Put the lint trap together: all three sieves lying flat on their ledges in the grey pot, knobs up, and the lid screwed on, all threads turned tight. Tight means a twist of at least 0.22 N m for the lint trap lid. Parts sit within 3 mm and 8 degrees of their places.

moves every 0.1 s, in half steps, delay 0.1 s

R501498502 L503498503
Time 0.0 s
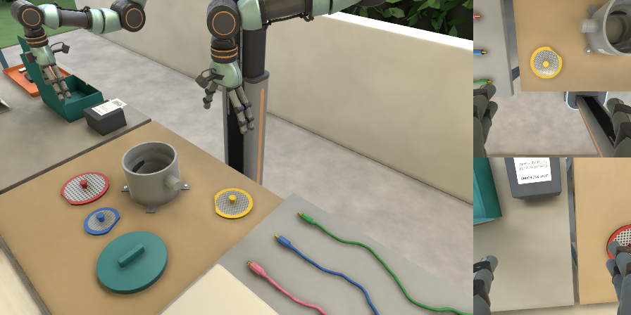C539 R348629506500600500569500428126t500425646i512574647m488574647e404586560 L493610432500600500431500572126t500575645i512426647m488426647e569534445

B497503506
B488509521
R503498503 B476516539
B467521553
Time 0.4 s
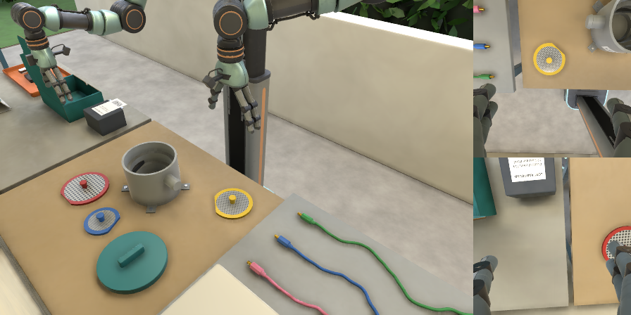C539 R354630499501600500573499432126t500425646i512574647m488574647e410586557 L503610434501600500427501568126t500575645i512426647m488426647e581533450

B464523557
B467522553
B475516540
L490494501 B488508521
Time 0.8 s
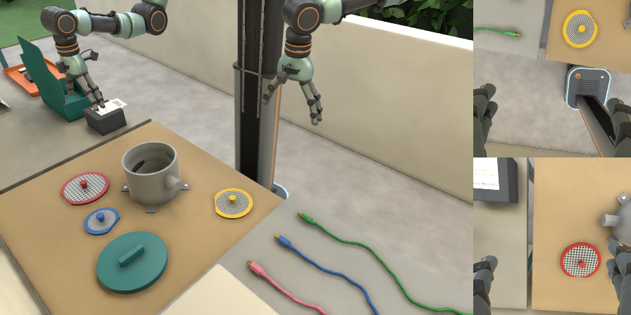C539 R385627484499600500582501443126t500425646i512574647m488574647e426586548 L542610442499600500418499557126t500575645i512426647m488426647e611533469

B498501509
B503498511
B504497520
B504498531
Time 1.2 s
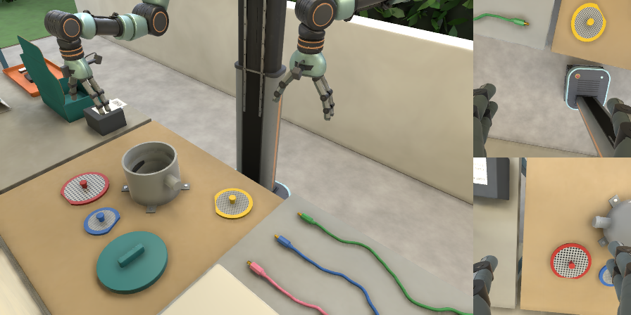C539 R383630479501600500585500447126t500425646i512574647m488574647e426586545 L542610443500600500416500554126t500575645i512426647m488426647e615534473

B503498540
B503498550
B504498557
B506497564
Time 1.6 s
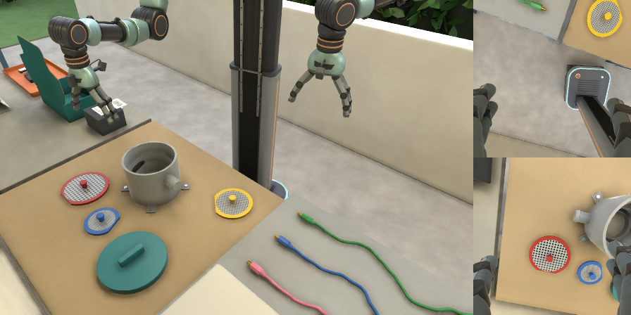C539 R397628463500600500591500459126t500425646i512574647m488574647e428586534 L559610448500600500409500542126t500575645i512426647m488426647e625533488

B506496570
B507496576
B507496581
B508496583
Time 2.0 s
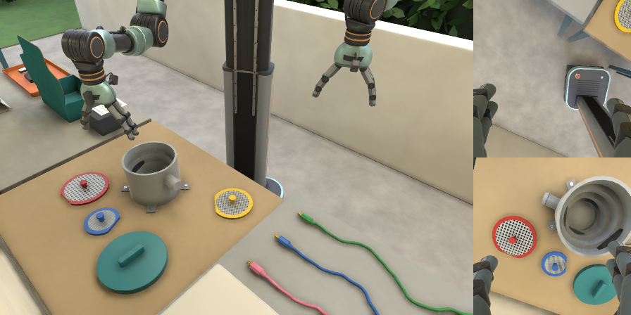C539 R417629439500600500598500479126t500425646i512574647m488574647e433586515 L578610459500600500402500521126t500575645i512426647m488426647e635533513

B507496584
B508496584
B507496583
B507495582
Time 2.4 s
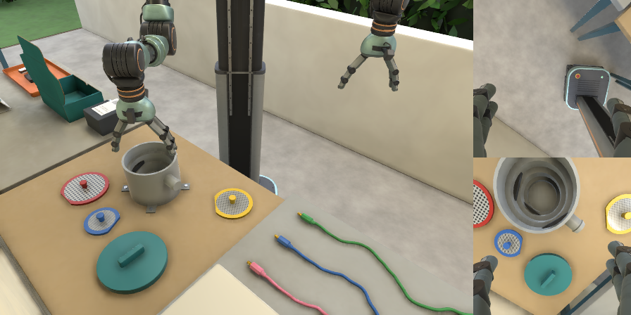C539 R447629419500600500600500503126t500425646i512574647m488574647e444586497 L599610478500600500400500497126t500575645i512426647m488426647e640533543

B507496580
B507496574
B506497569
B505496563
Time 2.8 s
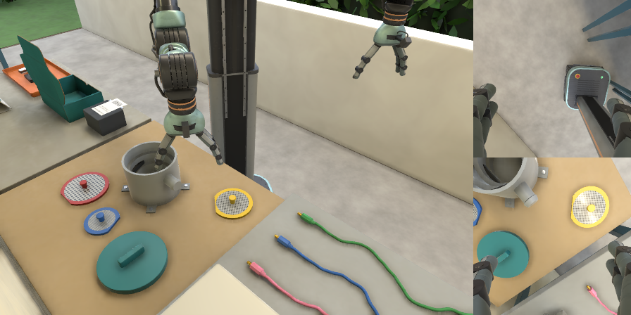C539 R477629407500600500597500525126t500425646i512574647m488574647e457586483 L612610498500600500403500475126t500575645i512426647m488426647e639533571

B505497556
B504497547
B504498539
B503498529
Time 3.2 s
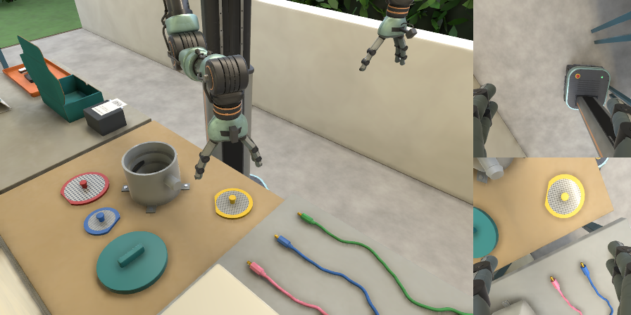C539 R498629404500600500592500539126t500425646i512574647m488574647e467586475 L618610513500600500408500461126t500575645i512426647m488426647e634533588

B502499520
B500500510
hold
hold
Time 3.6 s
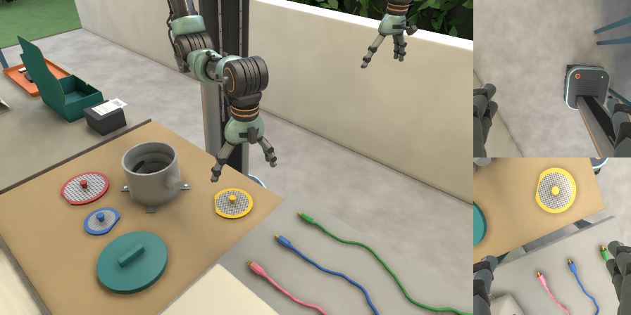C539 R503629403500600500591500542126t500425646i512574647m488574647e470586474 L620610517500600500409500458126t500575645i512426647m488426647e633533593

hold
hold
hold
R485502506500508500500t500506500i500494500m500494500
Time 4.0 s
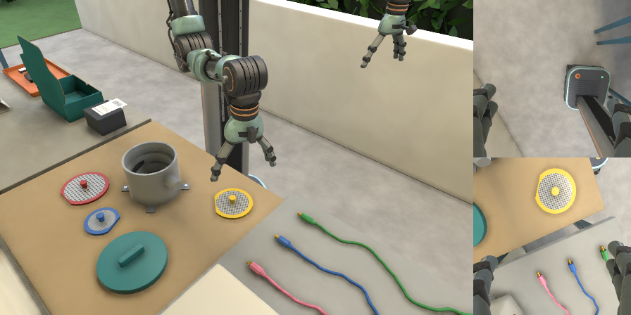C539 R503629403500600500591500542126t500425646i512574647m488574647e470586474 L620610517500600500409500458126t500575645i512426647m488426647e633533593

R469506515500518500500t500512500i500488500m500488500
R445512528500534500500t500511500i500489500m500489500
R425516537500548500500t500509499i500490499m500490499
R407522547500560500500t500507500i500489500m500489500
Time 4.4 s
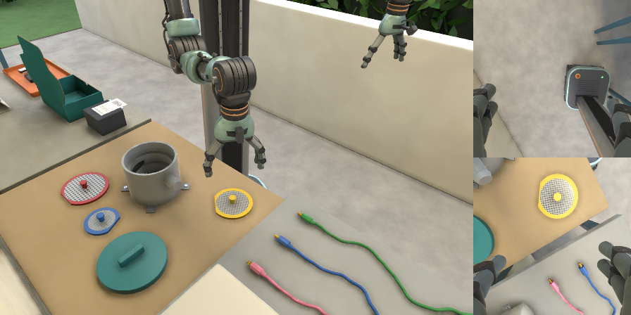C539 R494631408499600500598501521106t500438646i512560647m488560647e461590479 L620610517500600500409500458126t500575645i512426647m488426647e633533593

R399524549499564498500t500506500i500489500m500489500
R396526550500568500500t500506500i500490500m500490500
R396524552500570500500t500507500i500496500m500496500
R398524551500568500500t500507500i500496500m500496500
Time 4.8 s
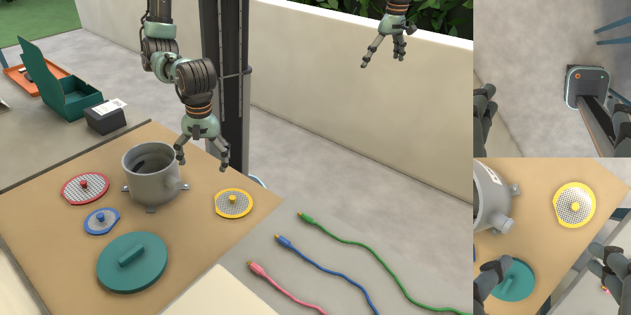C539 R473636419500600500596500473086t500446646i512549647m488549647e437592489 L619610517500600500409500458126t500575645i512426647m488426647e633533593

R400524551500566500500t500499500i500497500m500497500
R403524548502564499500t500509500i500488499m500488499
R414520543502558499500t500503500i500499500m500499500
R438514530499544498500t500507500i500497500m500497500
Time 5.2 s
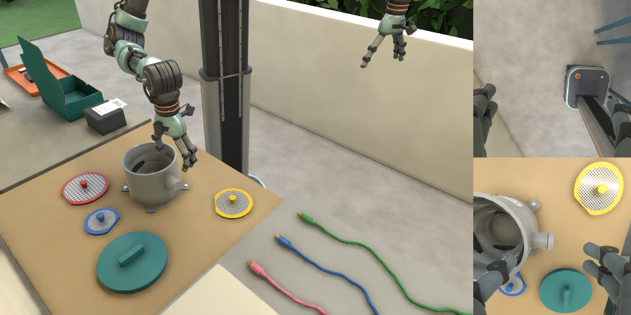C539 R453641428500600500575500434072t500452646i512542646m488542646e411584496 L619610517500600500409500458126t500575645i512426647m488426647e633533593

R460510519500528500500t500500499i500505500m500505500
R482504509500514500500
R495500504t500498500
hold
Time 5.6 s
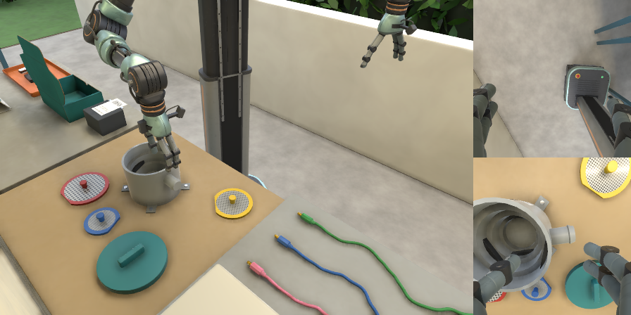C539 R448643431500600500565500424076t500453645i512546646m488546646e404579497 L619610517500600500409500458126t500575645i512426647m488426647e633533593

hold
hold
hold
R497498503
R497498503
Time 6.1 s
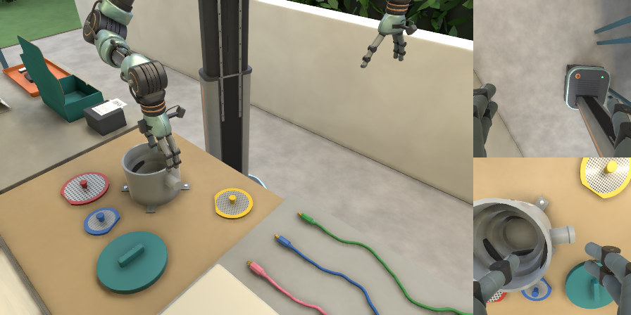C539 R448643431500600500566500424078t500452646i512546646m488546646e404579497 L619610517500600500409500458126t500575645i512426647m488426647e633533593

R497498503
hold
hold
hold
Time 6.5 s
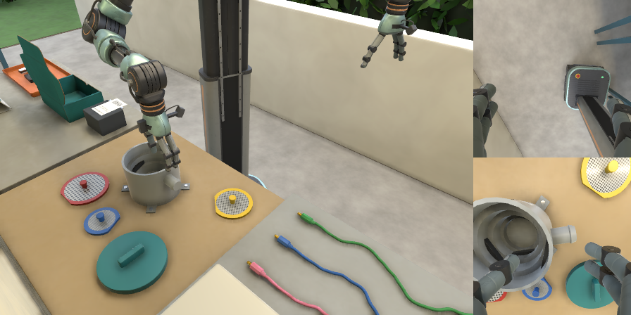C539 R448643431500600500566500425078t500452646i512546646m488546646e404579497 L619610517500600500409500458126t500575645i512426647m488426647e633533593

R486500496t500509500i500491500m500491500
R470500490500504500500t500513500i500488500m500488500
R444504478500508500500i500488500m500488500
R421504468500512500500t500511500i500488500m500488500
R402506461500514500500t500512500i500488500m500488500
